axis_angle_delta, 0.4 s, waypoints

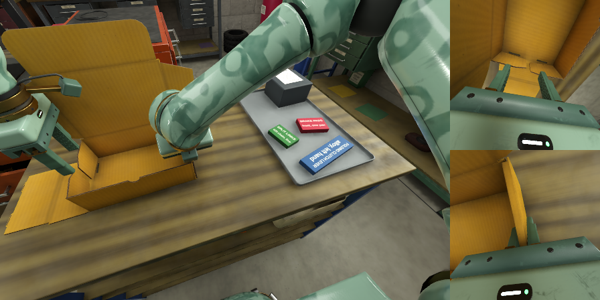R 531 -5 22, 45 4 -89, 7 -100 -1, 9. L 521 237 95, 2 1 -100, -99 -11 -2, 59. Base. Head -16 50. Camera 219 -22 378, 62 -18 -77, -27 -96 0

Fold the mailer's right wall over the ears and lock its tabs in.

right position: 0.1 0.1 -0.6; rotation: 0.02 -0.92 -0.39 2.2; gripper: 0.6
left position: -1.2 5.0 0.3; rotation: -0.05 0.04 1.00 27.9; gripper: 5.5
base: 0.0 0.0 0.0
head: 0.1 0.1
